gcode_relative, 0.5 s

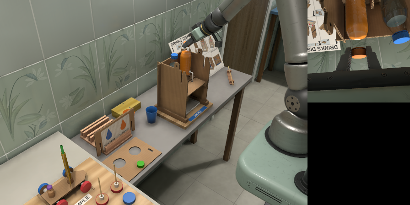R 612 -215 340, 68 0 -73, 1 100 1, 30. Base. Camera -73 820 881, 53 -62 -58, -76 -65 0

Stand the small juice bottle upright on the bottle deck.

G91 G1 X-0.5 Y-0.1 Z-23.8 A0.0 B0.0 C0.0 S0.4
